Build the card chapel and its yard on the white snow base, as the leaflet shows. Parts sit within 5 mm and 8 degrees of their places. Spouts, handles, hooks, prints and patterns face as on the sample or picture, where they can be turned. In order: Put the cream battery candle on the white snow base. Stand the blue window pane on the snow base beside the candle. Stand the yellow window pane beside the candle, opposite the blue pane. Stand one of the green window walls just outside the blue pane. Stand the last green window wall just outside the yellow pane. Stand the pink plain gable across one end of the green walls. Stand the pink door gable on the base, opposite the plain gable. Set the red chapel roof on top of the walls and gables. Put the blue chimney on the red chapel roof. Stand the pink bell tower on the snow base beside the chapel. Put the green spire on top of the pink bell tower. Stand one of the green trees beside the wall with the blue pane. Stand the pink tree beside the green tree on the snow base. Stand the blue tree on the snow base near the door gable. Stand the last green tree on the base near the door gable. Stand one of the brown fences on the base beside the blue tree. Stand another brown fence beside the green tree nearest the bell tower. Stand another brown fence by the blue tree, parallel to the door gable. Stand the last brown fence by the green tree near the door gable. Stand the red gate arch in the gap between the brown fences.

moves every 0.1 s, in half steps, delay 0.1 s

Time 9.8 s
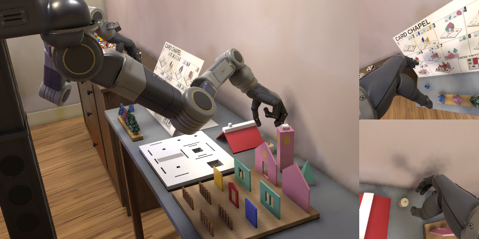C523 R559637554499600499599501490041t515519624i524575625m506575625r490540566l479539559e500592484 L439602651500600500430500428096t515512623i521394624m504394625r487393622l472396602e378608604

R502564499
R499538498501502497500
R499516498
R499504496
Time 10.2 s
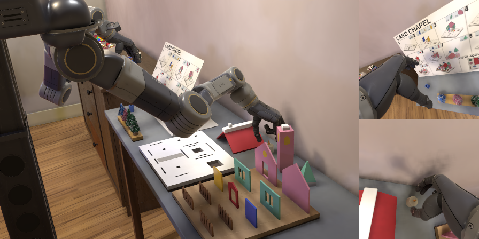C523 R560649555500600500599500489043t515518624i524576625m506576625r490540567l479539560e497595487 L439602651500600500431500428096t515512623i521394624m504394625r487393622l472396602e379608604

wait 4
L499498496
hold
L498498494
hold
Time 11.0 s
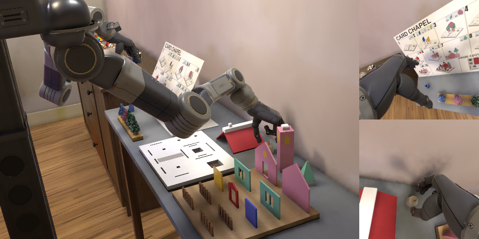C523 R560649555500600500599500489043t515518624i524576625m506576625r490540567l479539560e497595487 L439602651500600500431500428096t515512623i521394624m504394625r487393622l472396602e379608604

hold
L499498498
R499502498
R499512498
R499520498t500502500i500499500r500500499
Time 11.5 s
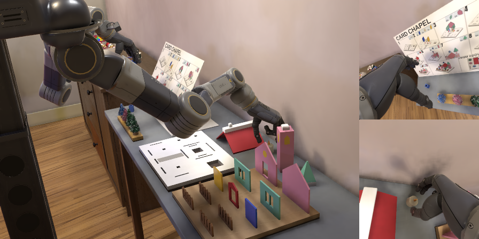C523 R560650555500600500599500489043t515518624i524576625m506576625r490540567l479539560e497595487 L439602651500600500431500428096t515512623i521394624m504394625r487393622l472396602e379608604

R499520498t500504500i500498500m500498500r500500498l500500498
R499514498t500501500i500499500m501500500r500500499l500500499
Rt500504500i500498500m500498500r500501498l500500498
Rt500501500i500499500m500499500r500500501l501500501
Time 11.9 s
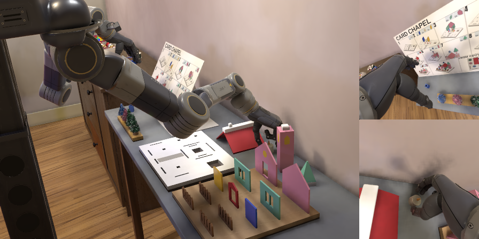C523 R560654555500600500599500489040t515521624i524575625m506575625r490540565l478539559e496595488 L439602651500600500431500428096t515512623i521394624m504394625r487393622l472396602e379608604

R497500499t500504500i500498500r500500499l501500499
Rt500504500i500496500m500496500r500500501l500500501
Ri500496500r500500501l500500501
R499498496t500503500i500496500m500496500
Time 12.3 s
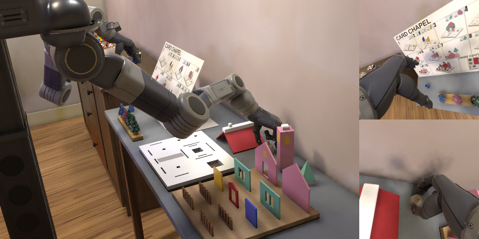C523 R560654555500600500599500489034t515524624i524572625m506574625r490540565l479539558e496596488 L439602651500600500431500428096t515512623i521394624m504394625r487393622l472396602e379608604

Rt500503500i500496500m500496500
Rt500503500i500496500m500496500
Rt500504500i500496500m500496500
Rt500499500i500501500m500496500
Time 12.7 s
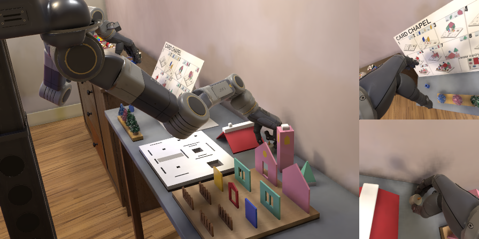C523 R560654555500600500599500489026t515527624i524567625m506568625r490540566l479539560e496596488 L439602651500600500431500428096t515512623i521394624m504394625r487393622l472396602e379608604

Rt500503499i500499500m500499500r500500499l500500499
Rt500505499r500500497l500500498
Rt500506499i500497500l500500497
Rm500498499r500500497
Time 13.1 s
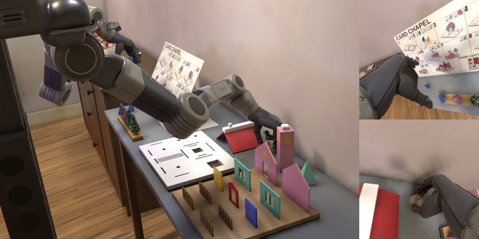C523 R560654555500600500599500489025t515527624i524567625m506567625r490540565l479539559e496596488 L439602651500600500431500428096t515512623i521394624m504394625r487393622l472396602e379608604

Rt500504499l501501498
Rr500501498
Rl500501498
R499498498
R499492498
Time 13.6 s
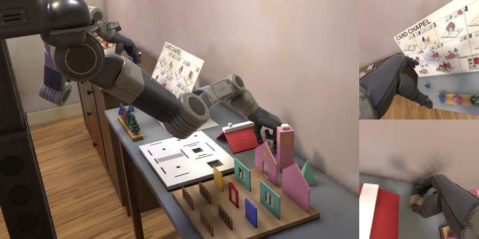C523 R560654555500600500599500489025t515528624i524566626m506568625r490541562l479540556e496596488 L439602651500600500431500428096t515512623i521394624m504394625r487393622l472396602e379608604

R499484498e509490497
R499474498e511490494
R499470496
R499474496
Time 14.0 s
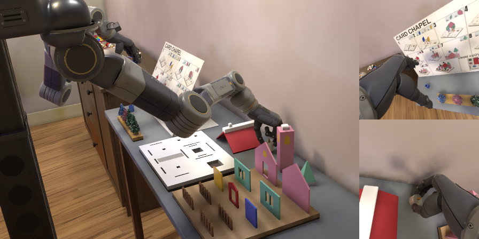C523 R560651555500600500599500489025t515528624i524566626m506568625r490541561l478540555e497595487 L439602651500600500431500428096t515512623i521394624m504394625r487393622l472396602e379608604

R499480498
hold
R499496498
hold
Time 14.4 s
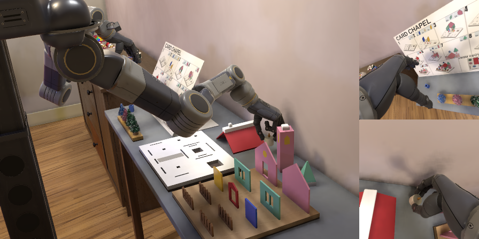C523 R560647555500600500599500489025t515528624i524566626m506568625r490541561l478540555e498594486 L439602651500600500431500428096t515512623i521394624m504394625r487393622l472396602e379608604

hold
R488498496
R472496493
R450496491
R430494489
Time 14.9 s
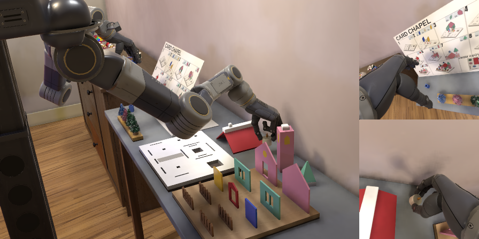C523 R557647555500600500599500489025t515528624i524566626m506568625r490541561l478540555e497595485 L439602651500600500431500428096t515512623i521394624m504394625r487393622l472396602e379608604

R413494489502502499500
R403492491e473530478
R400492494e473526484
R399490497501502502500e472524493
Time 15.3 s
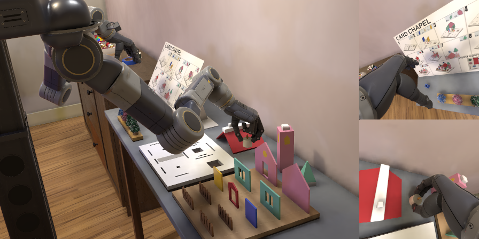C523 R539645553501600501599499488025t515528624i524566626m506568625r490541561l478540555e491603479 L439602651500600500431500428096t515512623i521394624m504394625r487393622l472396602e379608604

R398490501e473522501
R400490505500502500500e473518508
R402488510502504499500e476514517
R406488517e482508526
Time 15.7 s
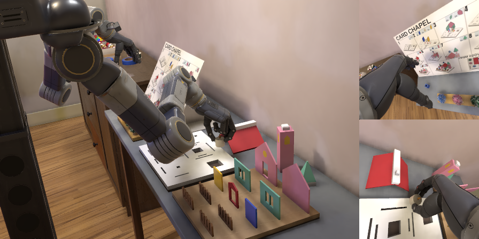C523 R518643554501600502599499486025t515528624i524566626m506568625r490541561l478540555e485608479 L439602651500600500431500428096t515512623i521394624m504394625r487393622l472396602e379608604

R430502519500502500500
R458516520500502500500
R481524511
R492522503
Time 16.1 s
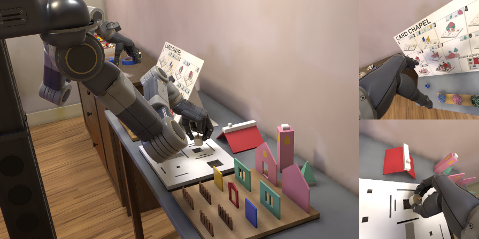C523 R502644558502600503599499484025t515527624i524566626m506568625r490541561l478540555e481609484 L439602651500600500431500428096t515512623i521394624m504394625r487393622l472396602e379608604

R499514498
hold
Rt501504499i499497499r500500499
hold
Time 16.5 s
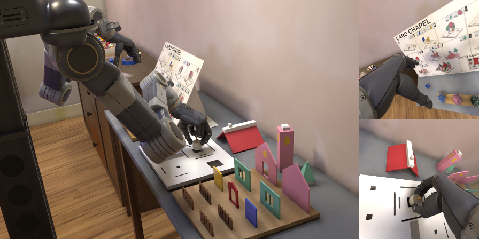C523 R502647559502600503599499484025t515527624i524566626m506568625r490541561l478540555e480610484 L439602651500600500431500428096t515512623i521394624m504394625r487393622l472396602e379608604

hold
R499504498
R499508498502500499500
R499508498
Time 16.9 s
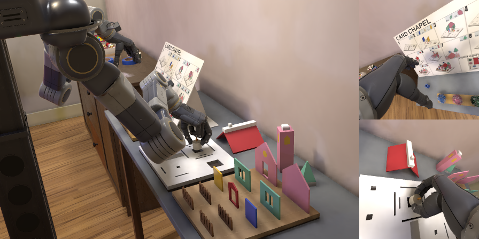C523 R502647559501600503599499484025t516527624i524566625m506567625r490541560l478540555e480610484 L439602651500600500431500428096t515512623i521394624m504394625r487393622l472396602e379608604

R499504496
R499504496
R499504498
R499504498
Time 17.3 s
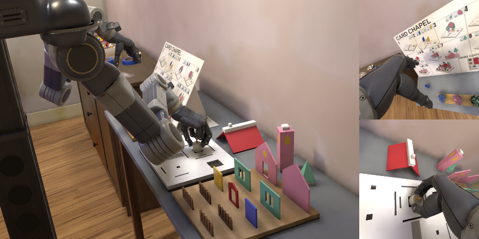C523 R502649559502600503599499484025t516527624i524566625m506567625r490541560l478540555e480610484 L439602651500600500431500428096t515512623i521394624m504394625r487393622l472396602e379608604

R497504499
R499506498
R499506498
hold
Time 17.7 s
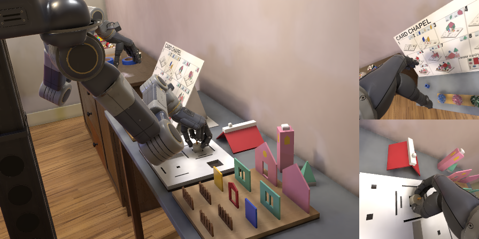C523 R502650559502600503599499484025t516527624i524566625m506567625r490541560l478540555e479611484 L439602651500600500431500428096t515512623i521394624m504394625r487393622l472396602e379608604

hold
hold
R499502496t501508499i499496499m500497499
R499506498498500501500m500496499r500501498l500501498
R501508497t501509498
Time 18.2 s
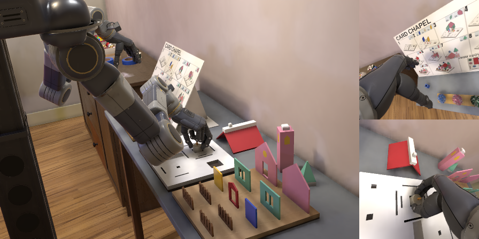C523 R502651559502600503599499484024t516527624i524566625m506567625r490541560l478540555e479611483 L439602651500600500431500428096t515512623i521394624m504394625r487393622l472396602e379608604

R501506497i500495499r500501497l500501498
Rt500508498l500501498
R499504498
Rr499501498
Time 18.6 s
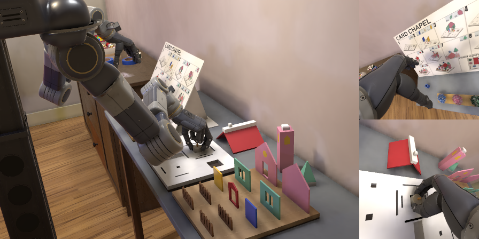C523 R502652559501600503599499484024t516528624i524566625m506567625r490542557l478542552e479611484 L439602651500600500431500428096t515512623i521394624m504394625r487393622l472396602e379608604

hold
Rt500510498m500496499
R499508496501500502500t501514496i499493498m500494498
R499512496503500501500
R499510496503500501500t501514496
hold
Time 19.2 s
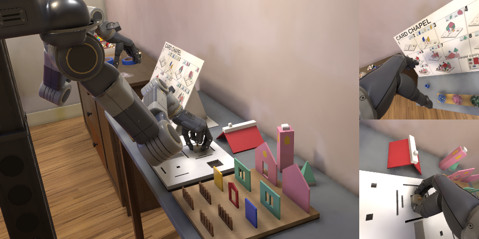C523 R502653559501600504599499484023t515528624i524565625m506566625r490543556l478542551e479611483 L439602651500600500431500428096t515512623i521394624m504394625r487393622l472396602e379608604

hold
R499504496t500507498i499497499m500497499
R499498496t500501500i500500501m500500501
Rt500499500i500502500m500501500
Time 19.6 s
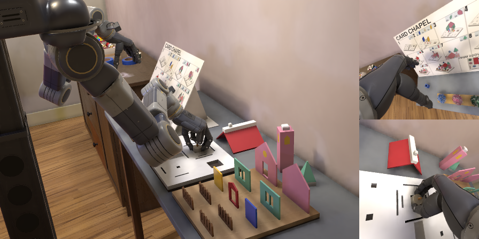C523 R502653559501600504599500484023t515528624i524565625m506566625r490543556l478542551e478611483 L439602651500600500431500428096t515512623i521394624m504394625r487393622l472396602e379608604

R497498499t500497500i500503500m500503500
Rt500497500i500504500m500504500
R499496498t500494500i500507500m500507500r500499502l500499501
Rm500505500r501497503l501498505
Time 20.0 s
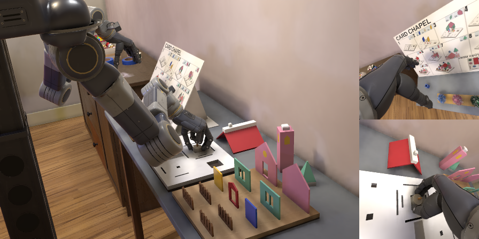C523 R502653559501600504599500484030t515524624i524569626m506570625r490543556l478542551e478611483 L439602651500600500431500428096t515512623i521394624m504394625r487393622l472396602e379608604

Rt500496500r500498506l500499503
Rr500499504l501498505
Rl501499504
R499496498r500500502
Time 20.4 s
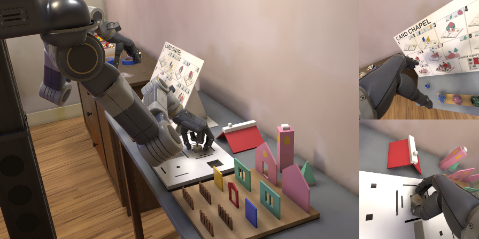C523 R502652559501600504599500484039t515520624i524574625m506574625r490540561l478540556e479611483 L439602651500600500431500428096t515512623i521394624m504394625r487393622l472396602e379608604

R499484496r500500502
R499468496r500500502l500500502
R499442496r500500502e521486510
R501422491t500504500i500496500m500496500r500500503e527482509
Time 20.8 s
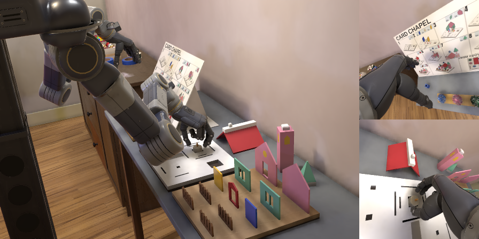C523 R502647559501600504599500484040t515520624i524574625m506574625r490540564l479539559e479611483 L439602651500600500431500428096t515512623i521394624m504394625r487393622l472396602e379608604

R511426460500494500500t500511500i500489500m500489500r500500502e520492478
R520446427498488501500t500507499i499496499m500497499r500500501l501500499
R528470402498486501500t500501500i499498500m500499500l501500500
R531488393498484501500t500503500i500496500m500496500e464526396
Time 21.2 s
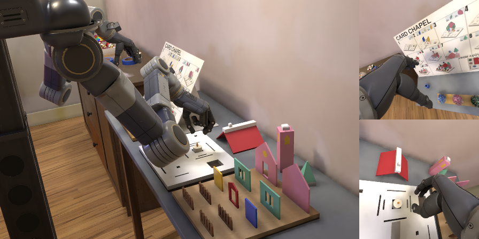C523 R505633548500600503600500490025t515528624i524567625m506568624r490540566l479539559e483609478 L439602651500600500431500428096t515512623i521394624m504394625r487393622l472396602e379608604

R528496392498484501500t500502501i500497501m500497501e434532401
R529498393498484501500t500503500i500496500m500496500e390542425
R527498400498486501500t500506499i499496499m500497499e357544463
R527496405499486498500t501517495i499490497m500491497r500500497l500500498e341536514
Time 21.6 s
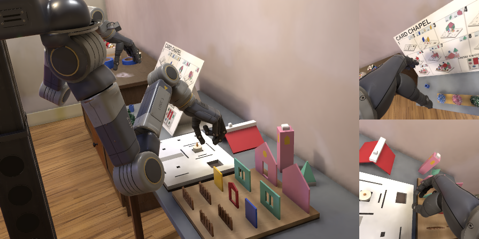C523 R512632525499600503600501502020t515529624i524564626m506565625r490540566l479539560e467617458 L439602651500600500431500428096t515512623i521394624m504394625r487393622l472396602e379608604

R526494409499486498500t500504499i500497499m500498499r500500499l500500499e338524570
R528494409497488499500t501507498i500496499m500497499r500500498l500500498e372508598
R527498405496488499500t499491503i501505502m500504502r500500502l500500501e426496578
R529498398497484499500e475496537
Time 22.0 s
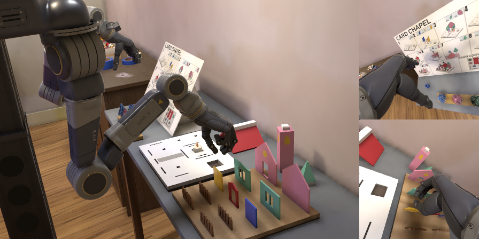C523 R517631505499600503599501512005t516539622i523558624m506560623r490540564l479539558e435622469 L439602651500600500431500428096t515512623i521394624m504394625r487393622l472396602e379608604

R530498391497482499500e507502502
R532496388497484499500i500502500e529506474
R530496391497484499500e539504454
R528496392499484498500e539500439
